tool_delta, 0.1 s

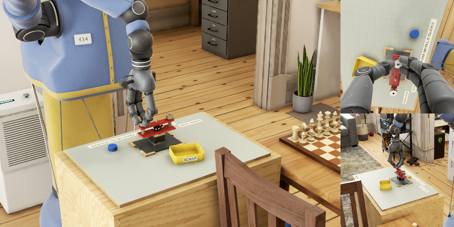R -101 772 1689, -1 100 -1, -60 0 80, 8, tips 0 -17 176, 15 13 177, -15 15 178. Camera 894, -1 41 91, 100 1 0

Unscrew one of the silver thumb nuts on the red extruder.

R499501500500500449492t500513494i500492497m500490496
